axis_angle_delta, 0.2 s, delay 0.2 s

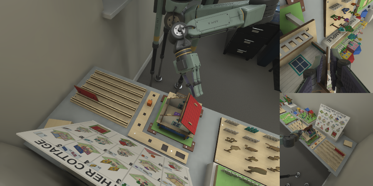R 632 218 161, 60 60 -53, -1 67 74, 13. Base. Camera 1004 153 621, -50 -24 -83, -43 90 -1

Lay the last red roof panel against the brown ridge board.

position: -0.4 -0.9 -0.3; rotation: -0.67 0.17 0.72 17.1
